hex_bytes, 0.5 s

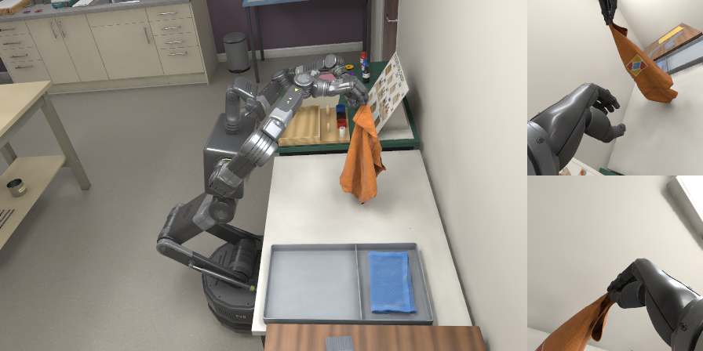R 255 800 1409, 68 72 -12, 71 -69 -12, 0, tips 14 41 125, 21 50 126, 2 47 125, -13 47 122, -28 49 109. L 261 1007 1743, 17 87 -46, -30 49 82, 32, tips 15 -23 124, 21 -70 125, 4 -71 126, -12 -71 122, -27 -73 109. Base. Camera 1305, -8 61 79, 99 13 0

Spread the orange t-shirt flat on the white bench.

7FC8247CB7DF7F0808FFF8008008008008008008008008008008008008008008007FF7F47ED811803808A86800800800800800800800800800800800800800800800800800800
